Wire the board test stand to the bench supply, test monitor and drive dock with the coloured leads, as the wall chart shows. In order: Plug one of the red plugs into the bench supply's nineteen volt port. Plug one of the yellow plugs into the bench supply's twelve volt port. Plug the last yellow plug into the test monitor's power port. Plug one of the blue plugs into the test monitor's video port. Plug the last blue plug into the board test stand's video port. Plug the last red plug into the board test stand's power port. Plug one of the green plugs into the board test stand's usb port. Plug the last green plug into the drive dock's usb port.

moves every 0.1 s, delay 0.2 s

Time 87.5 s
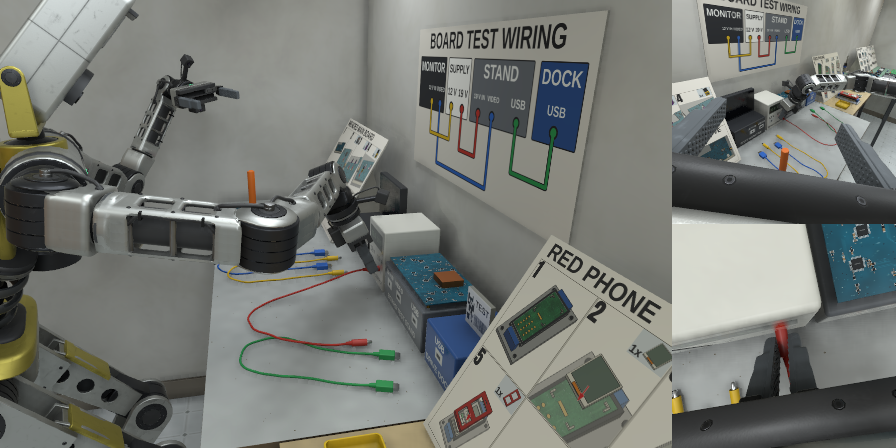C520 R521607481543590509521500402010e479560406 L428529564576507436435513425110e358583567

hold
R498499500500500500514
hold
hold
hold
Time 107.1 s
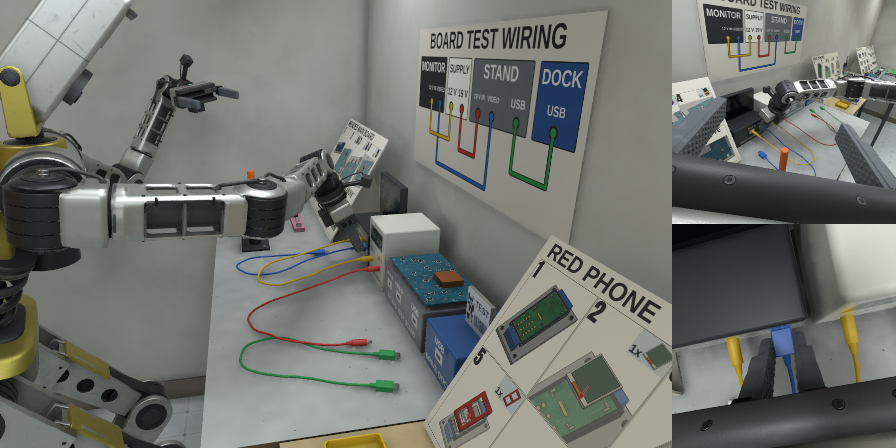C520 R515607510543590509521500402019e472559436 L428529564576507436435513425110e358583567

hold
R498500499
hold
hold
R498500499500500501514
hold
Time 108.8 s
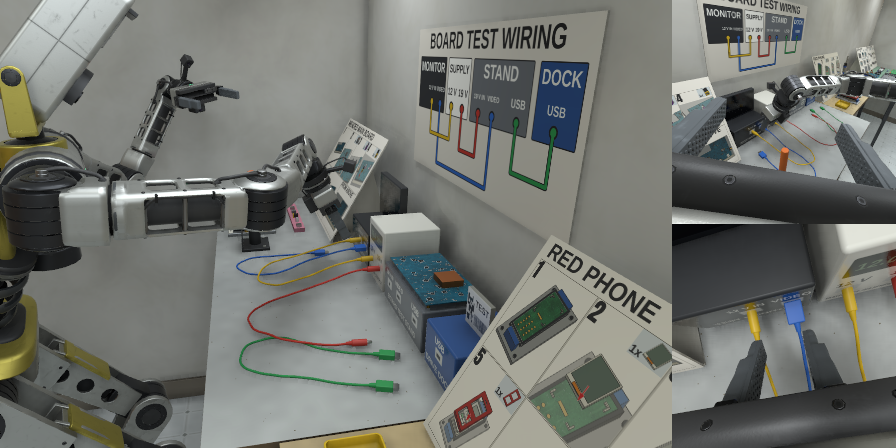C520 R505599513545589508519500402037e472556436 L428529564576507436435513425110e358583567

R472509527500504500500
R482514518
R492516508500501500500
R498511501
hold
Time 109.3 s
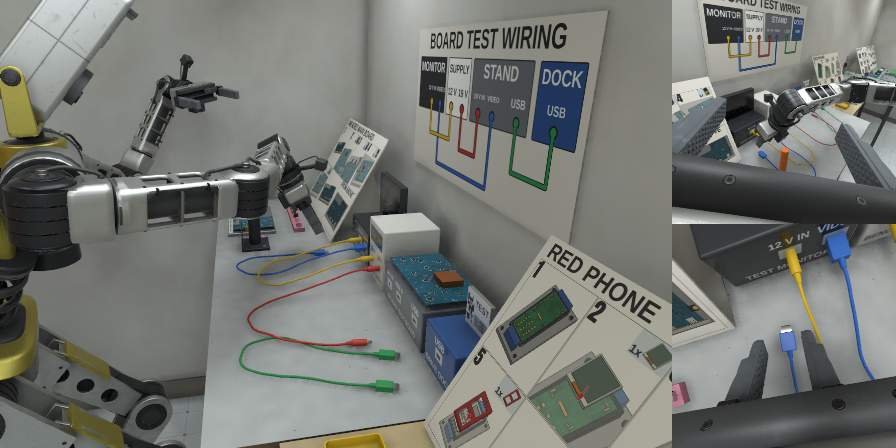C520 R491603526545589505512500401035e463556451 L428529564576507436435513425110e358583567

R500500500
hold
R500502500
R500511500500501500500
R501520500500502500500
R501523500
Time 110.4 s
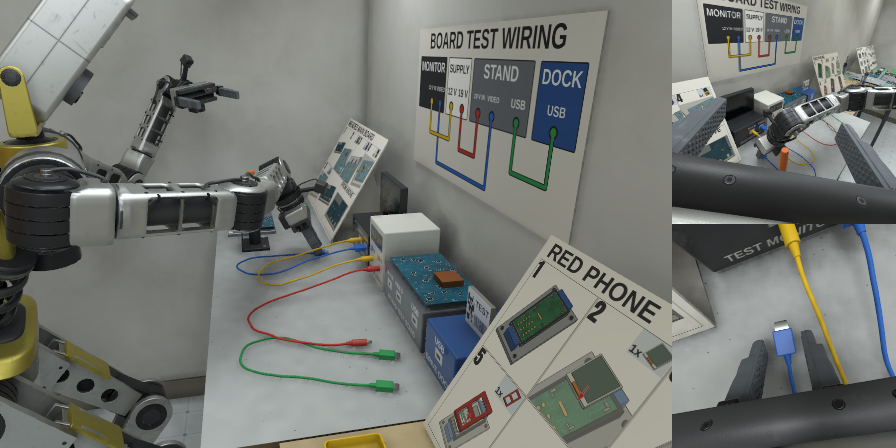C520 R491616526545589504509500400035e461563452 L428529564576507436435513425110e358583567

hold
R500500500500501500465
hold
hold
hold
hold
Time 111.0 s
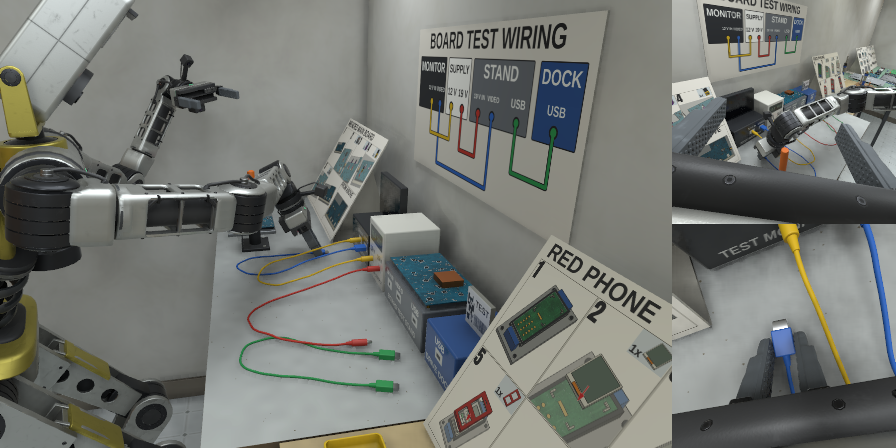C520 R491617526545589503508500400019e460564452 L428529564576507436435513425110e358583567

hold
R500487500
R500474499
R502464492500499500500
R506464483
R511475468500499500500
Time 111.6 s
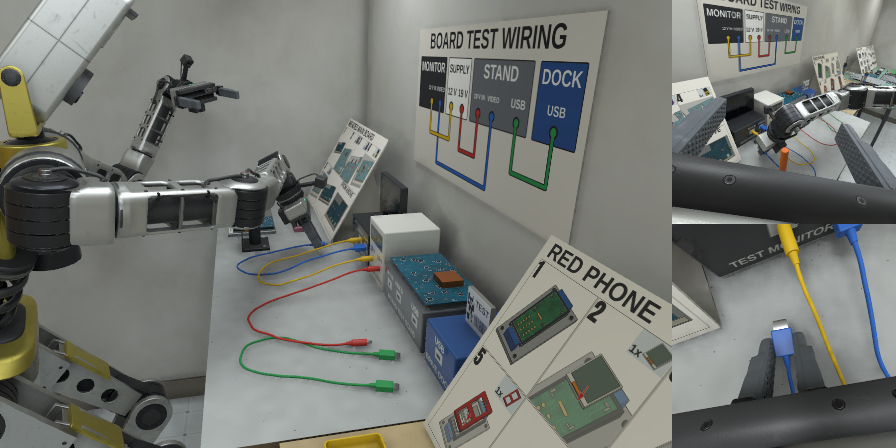C520 R491610526545589504509500400019e461561452 L428529564576507436435513425110e358583567

R515489455500498501500
R517497448500498501500
R517500447500498501500
R517501447499498500500
R517501447499498500500
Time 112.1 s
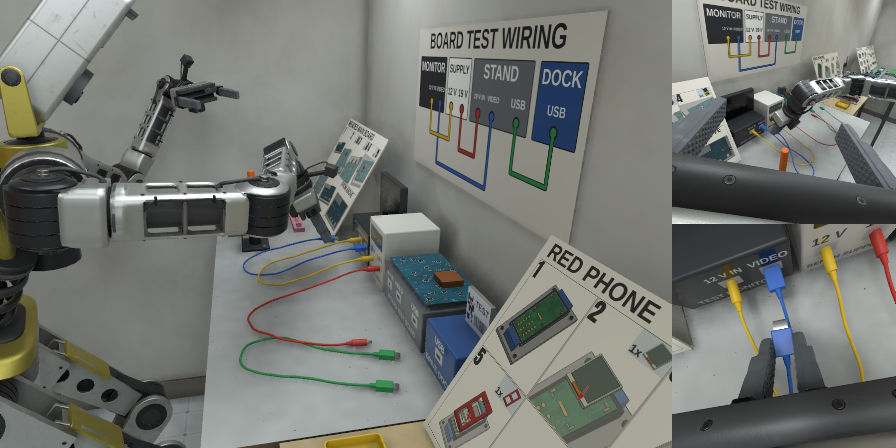C520 R498601505545589506512501401019e473557433 L428529564576507436435513425110e358583567

R517501447499498500500
R517501447500498501500
R517501447500498501500
R517500448500498500500
R517500448500498500500
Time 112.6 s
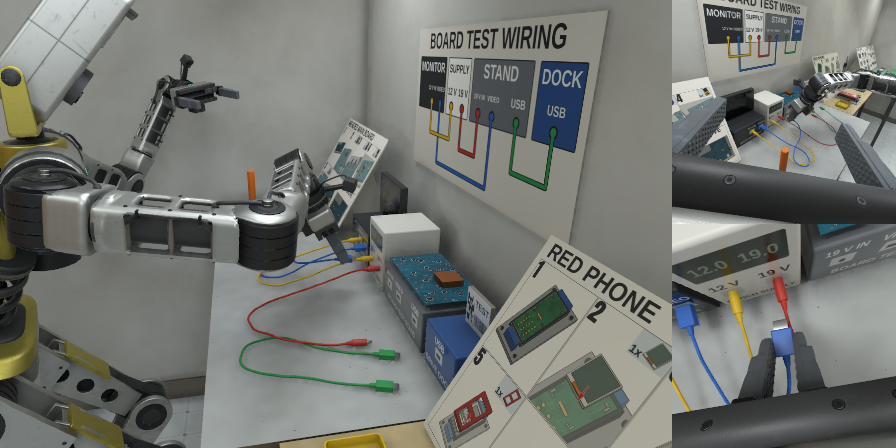C520 R508601477545589508516500401019e479558404 L428529564576507436435513425110e358583567

R517501449499498500500
R518505455499498500500
R519509465
R518513480500499500500
R516515493
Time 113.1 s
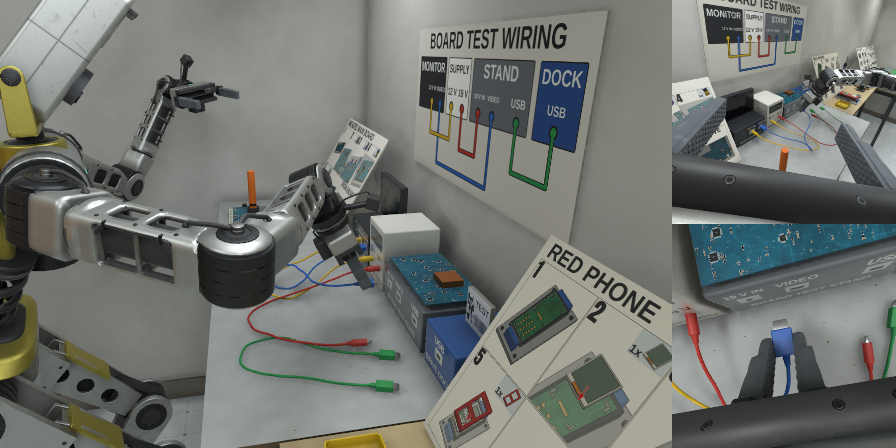C520 R517602452544589509520500402019e474558379 L428529564576507436435513425110e358583567

R509511500
R503504501
hold
hold
hold
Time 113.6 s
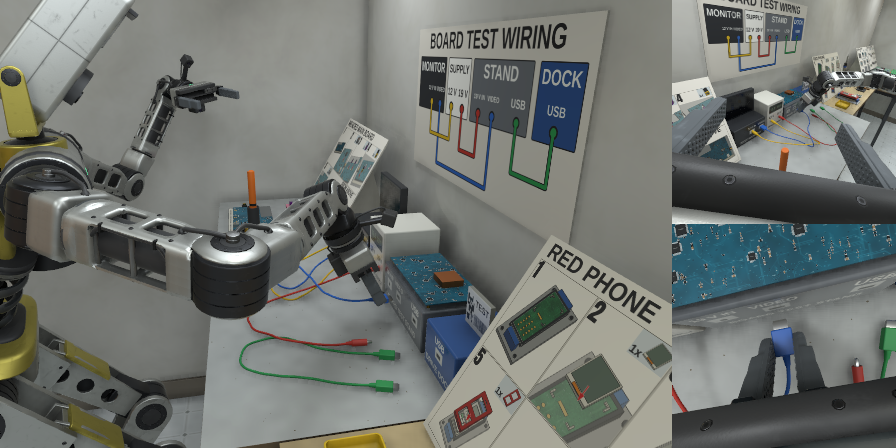C520 R522607448544589509520500402019e473560376 L428529564576507436435513425110e358583567

R501500500
R505500501
R508500502
R509499502
R508499501
R508499502
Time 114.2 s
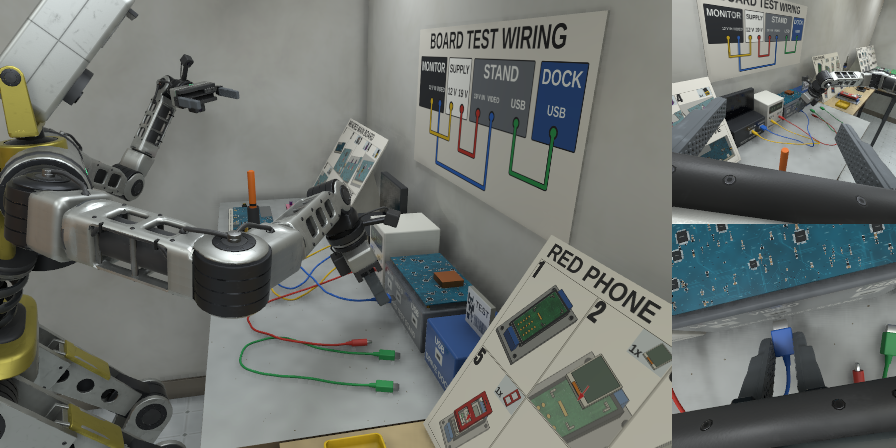C520 R524607449544589509521500402019e473560377 L428529564576507436435513425110e358583567

R508499502
R510498502e502497504
R511498502e502497504
Re501498502
R507498501
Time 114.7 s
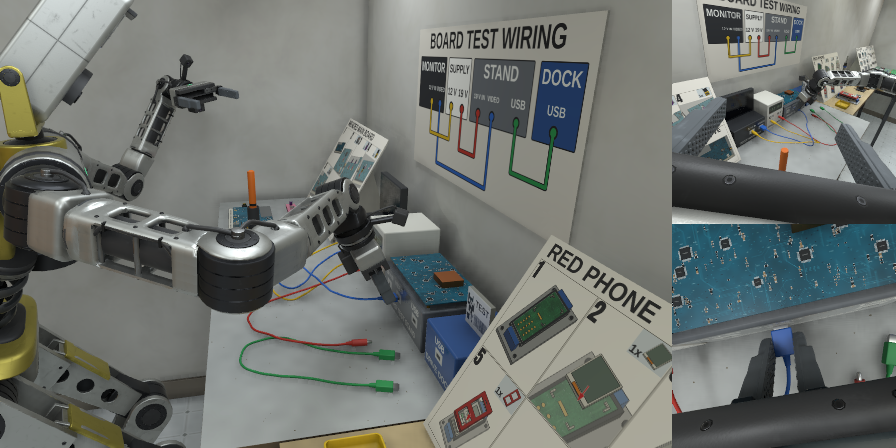C520 R527607449543590509520500402019e474559379 L428529564576507436435513425110e358583567

hold
hold
R503499500
R499500499
R498500499
hold
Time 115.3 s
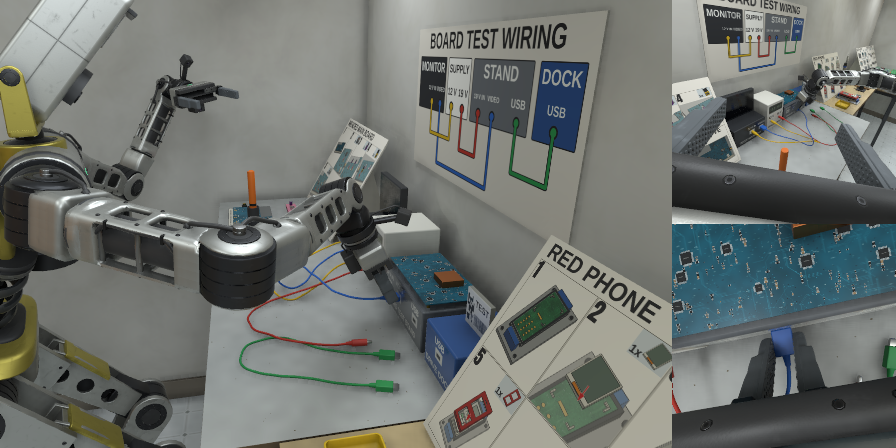C520 R528607450543590509521500402019e474559379 L428529564576507436436513425110e358583567

hold
R498500500500500500514
hold
R499500499
hold
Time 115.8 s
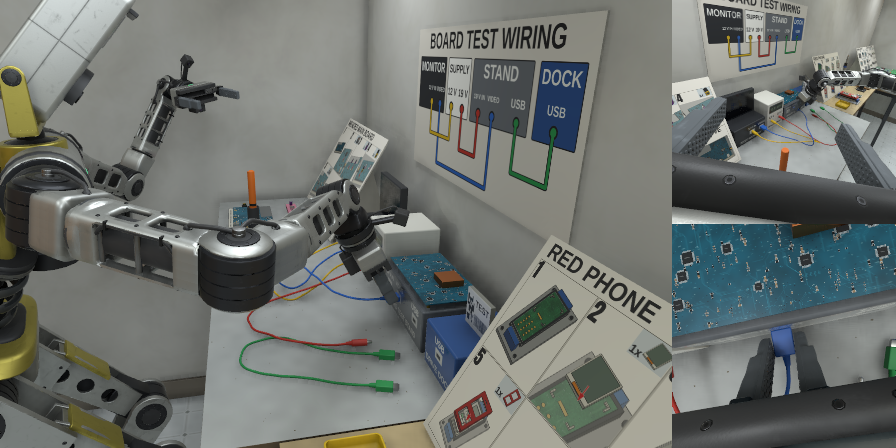C520 R528607450545589509521500402033e474559378 L428529564576507436435513425110e358583567

hold
hold
R495491499
R490482497500500500539
R485478489500501500500
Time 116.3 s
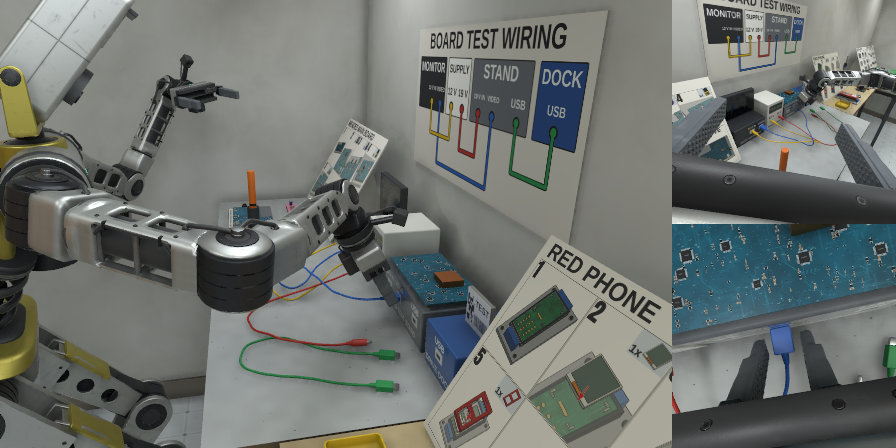C520 R527607449544589509521500402033e474559378 L428529564576507436435513425110e358583567

R481481479500503501500
R478488469500504502500
R478497463499505502500
R480505463499505502500
R483510468500505501500
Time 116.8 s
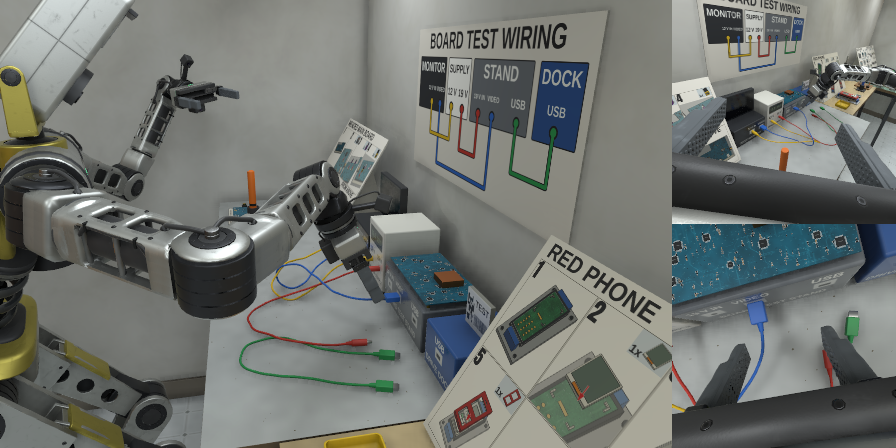C520 R518598439544590507516500401072e470556369 L428529564576507436435513425110e358583567

R489515479500503501500
R496516491
R499511498
hold
hold
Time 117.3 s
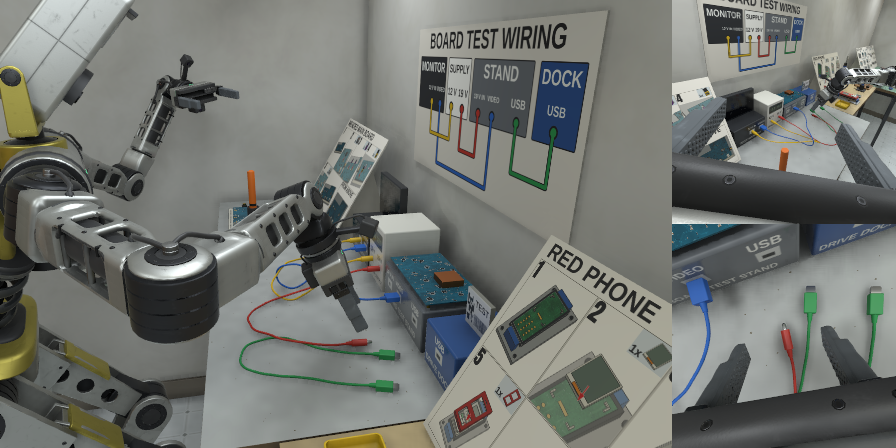C520 R512604427543590505511500401072e463556358 L428529564576507436435513425110e358583567

hold
R500501501
R500502501500499500460
R500502501500499500460
R501500500500500500466
R500500500500500500500
hold
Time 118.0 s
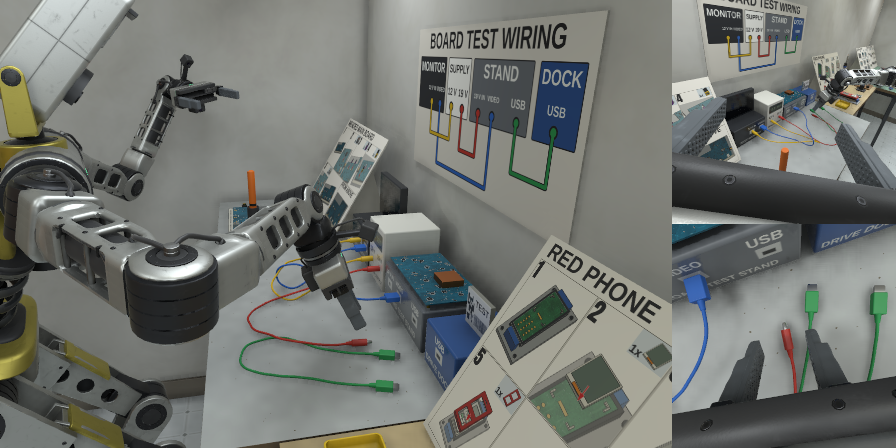C520 R512605428543590505512500401032e462556358 L428529564576507436435513425110e358583567

R500500500
hold
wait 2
R500509500
R500518500
R500519500
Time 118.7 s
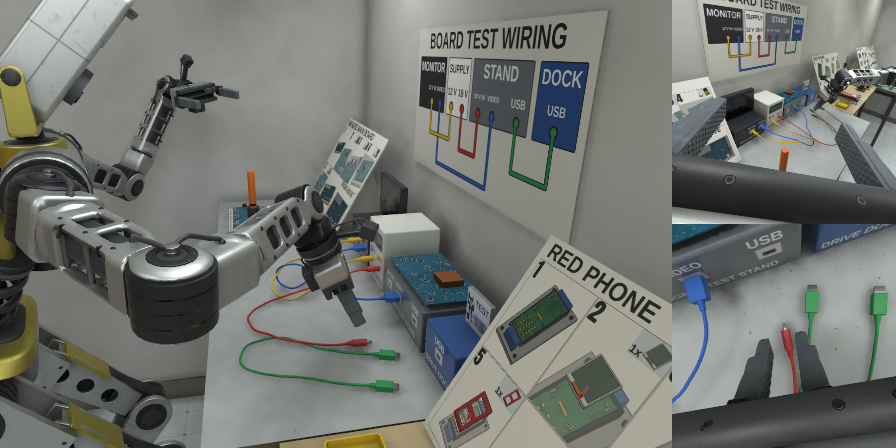C520 R512605428543590505512500401024e463556358 L428529564576507436435513425110e358583567

R500514500
R500511500
R500512500
R500511500
R500510500
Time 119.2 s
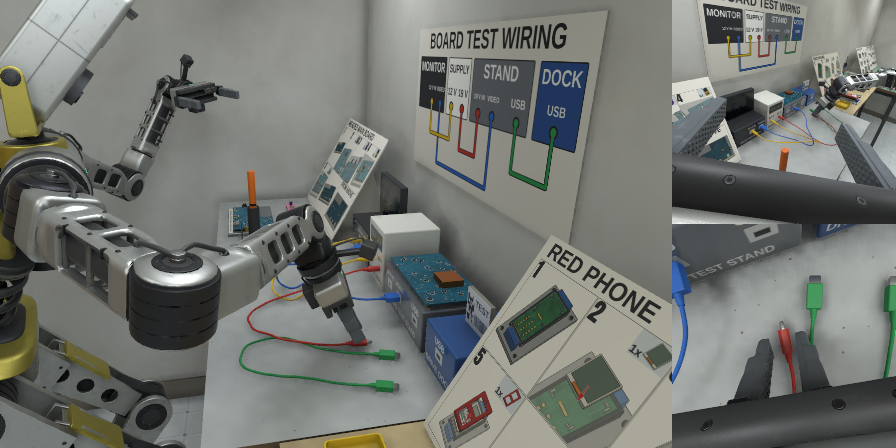C520 R512614428543590505512500401024e463558358 L428529564576507436435513425110e358583567

R500506500
hold
R500500500
R499500500500500500476
hold
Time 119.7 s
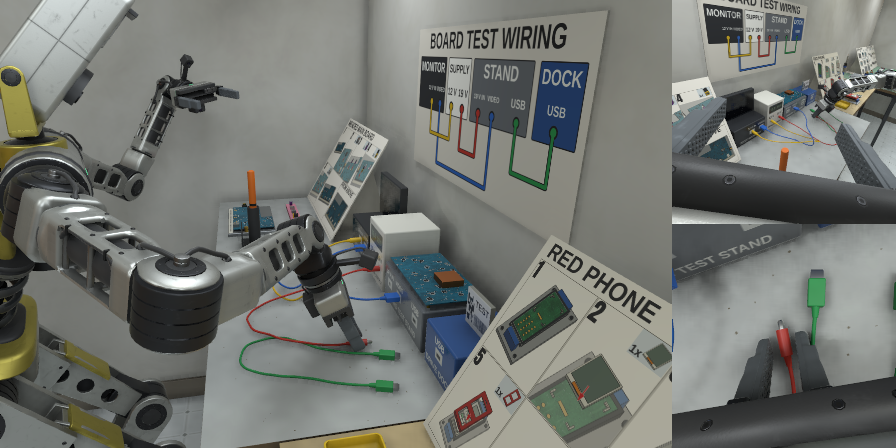C520 R512617428543590505512500401024e463559358 L428529564576507436435513425110e358583567

R500500500
hold
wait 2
R500488500
R500475501e501491500
R501466506e504489503
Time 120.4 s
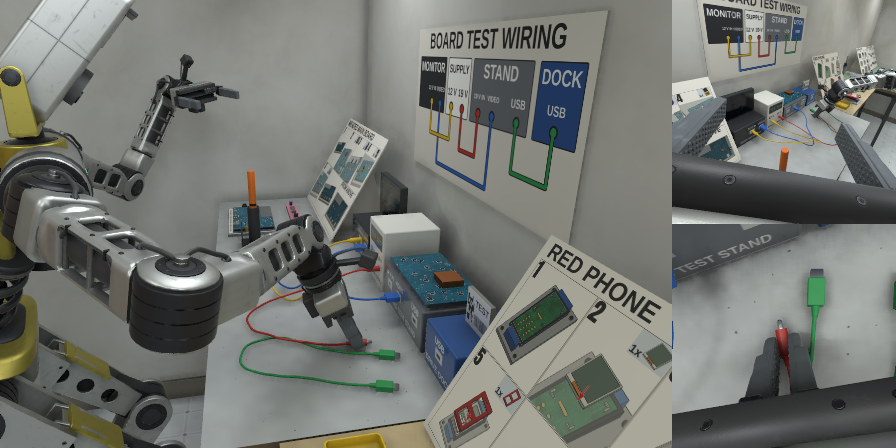C520 R512617428542590505512500401011e463559358 L428529564576507436435513425110e358583567

R502465515500499500500
R503475531500497500500
R504487545500496500500
R505496552500496500500
R506500552500496500500
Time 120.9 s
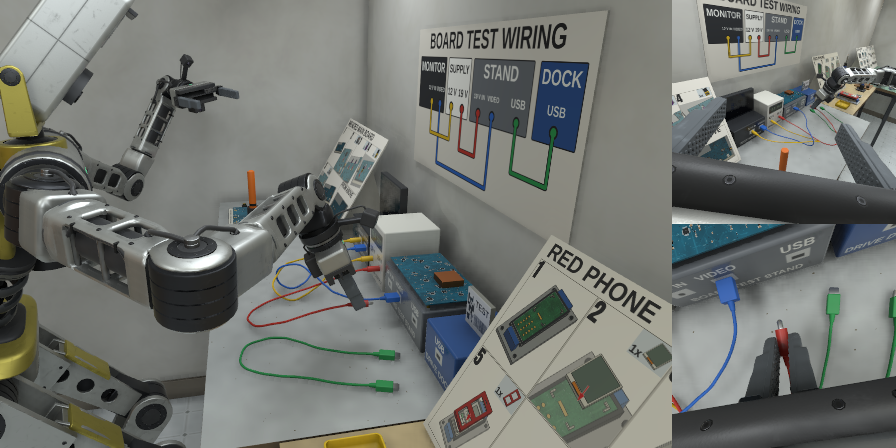C520 R513602437542590506515500401011e466556363 L428529564576507436435513425110e358583567

R508505546500497500500
R511510536500497499500
R513514522e506503521
R512515510
R508509503
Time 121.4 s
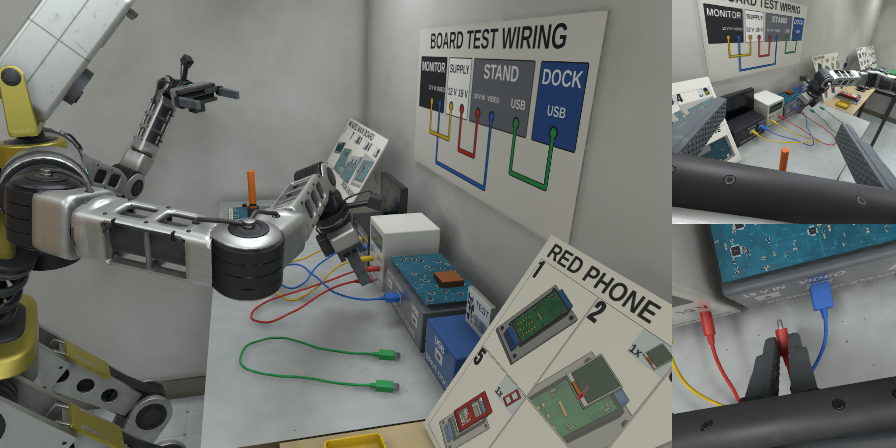C520 R517604461542590508520499402011e476559385 L428529564576507436436513425110e358583567

R503504500
hold
hold
hold
hold
R504500501
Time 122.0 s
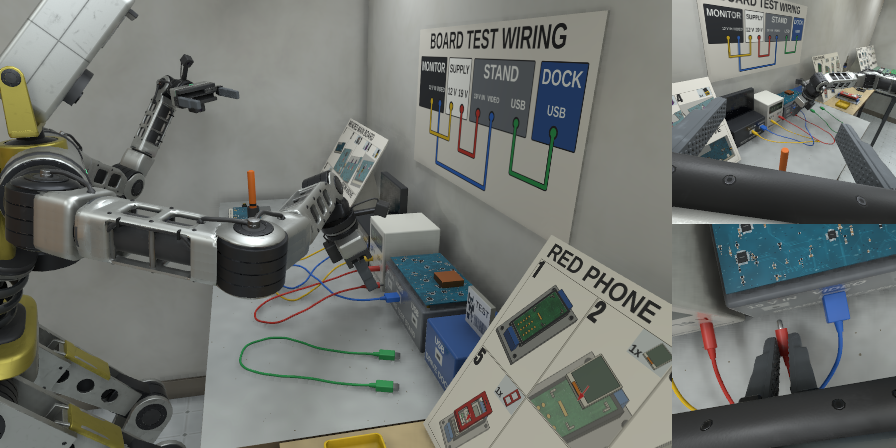C520 R520607462542590509521500402011e477560388 L428529564576507436435513425110e358583567

R508500502
R510499503
R509499502
R508499502
R508499501
R509498502
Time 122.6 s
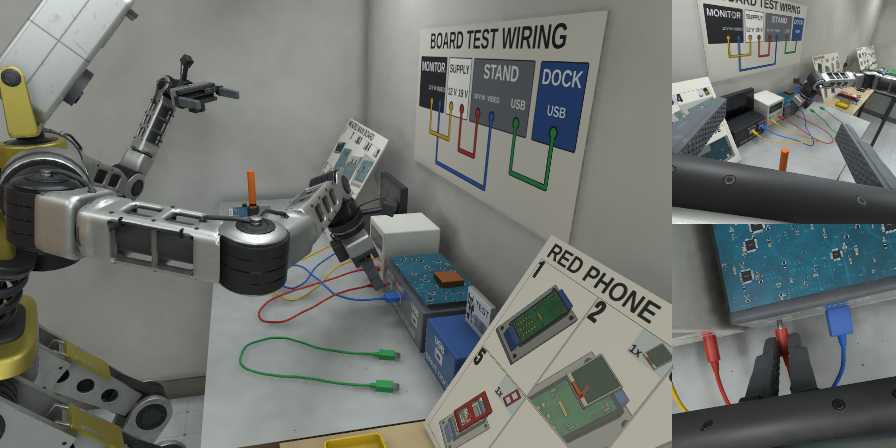C520 R523607463542590509521500402011e477560390 L428529564576507436435513425110e358583567

R511498502
hold
hold
R508498501501500498500
hold
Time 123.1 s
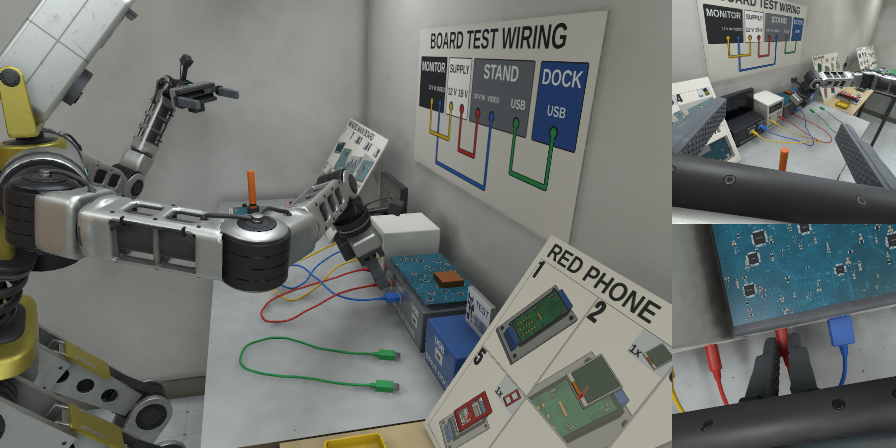C520 R525607463541591508521499402011e477560391 L428529564576507436435513425110e358583567

R509498502
hold
hold
R503499501
R499500500
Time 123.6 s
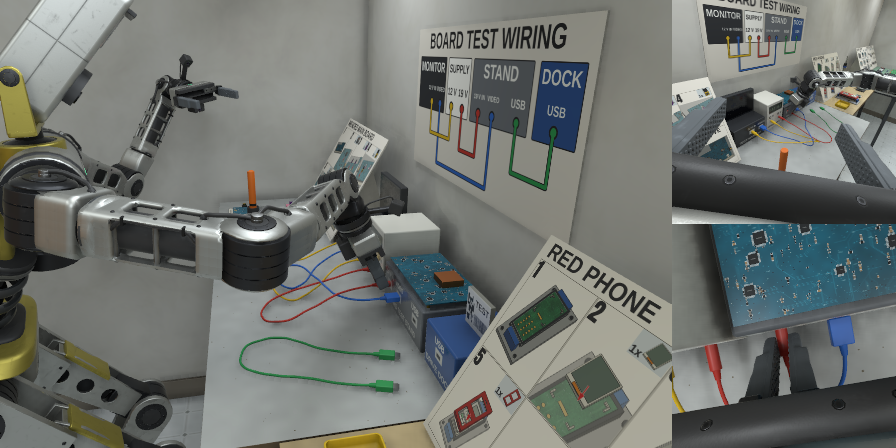C520 R525607463540591508521499402011e478560392 L428529564576507436435513425110e358583567

R498500500
R498500500
hold
hold
R498500500500500501515
R498500500500500501514
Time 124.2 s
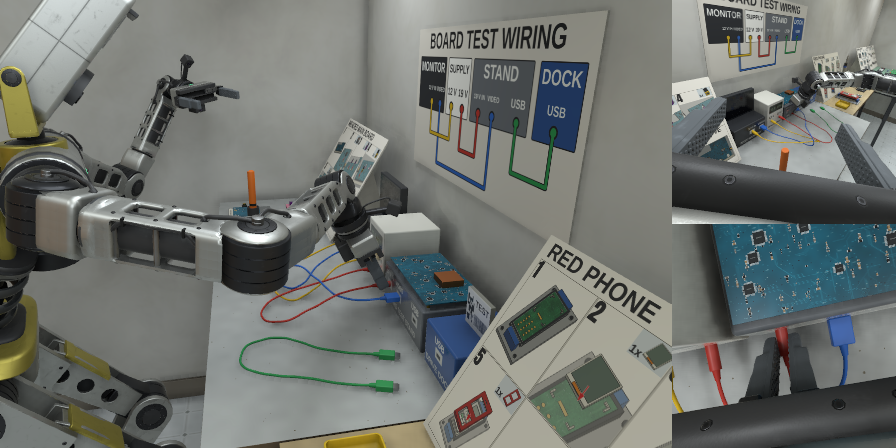C520 R525607463542590509521500402011e477560390 L428529564576507436435513425110e358583567

R499500499500500500500
R500500499
hold
hold
R495489499
R491479495500501500506
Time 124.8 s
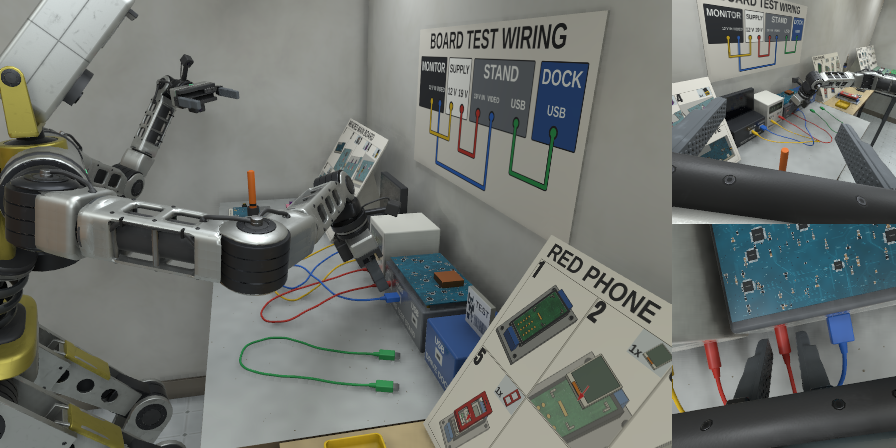C520 R525607463542590509521500402025e477560390 L428529564576507436435513425110e358583567

R491477481500504500500
R493483465500507500500
R498491453500509500500
R501496449500511500500
R503500446500512500500
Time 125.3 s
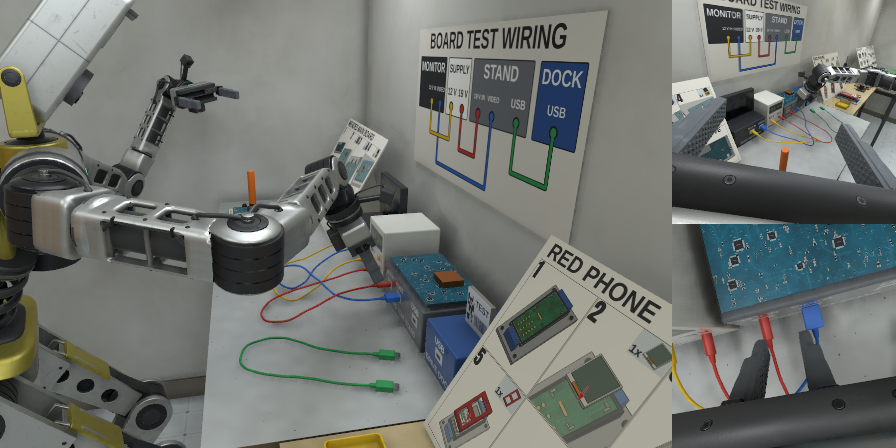C520 R521599455543590507515500401031e476557383 L428529564576507436435513425110e358583567

R503501446500511500500
R503504449500511500500
R502508455499511500500
R501514471499507501500
R501517486500503500500
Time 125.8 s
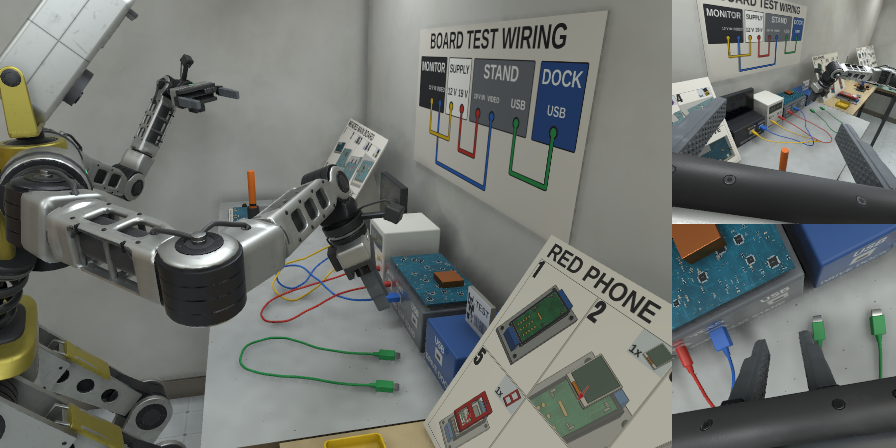C520 R523599427544590498495501400031e467556364 L428529564576507436435513425110e358583567

R500512496500501500500
R500504499
hold
hold
R500511500
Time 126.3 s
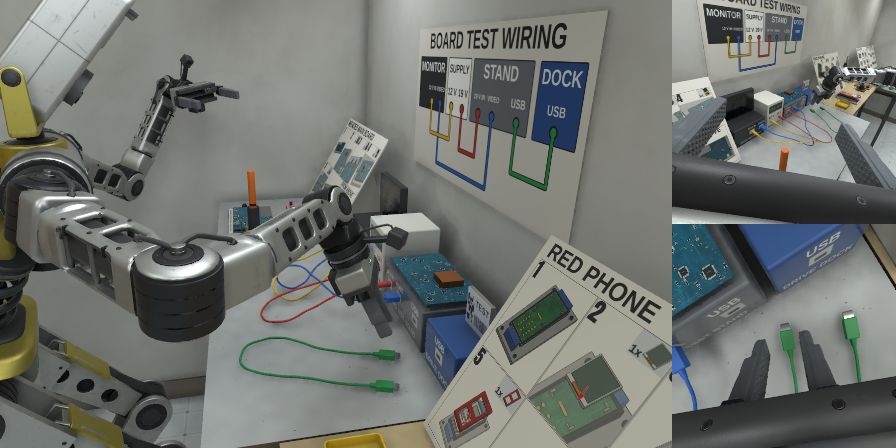C520 R523605419543590495488500401031e464556359 L428529564576507436435513425110e358583567

R500521500500501500500e500502500
R500524500
R500519500
R499517500
R500514500
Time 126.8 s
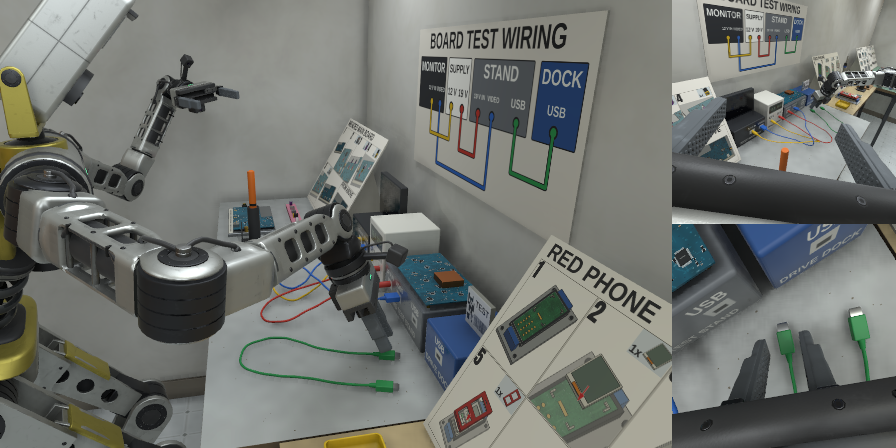C520 R523612419543590495487500401031e464557360 L428529564576507436435513425110e358583567

R500508500
hold
R500500500
R500500500500500500469
hold
hold
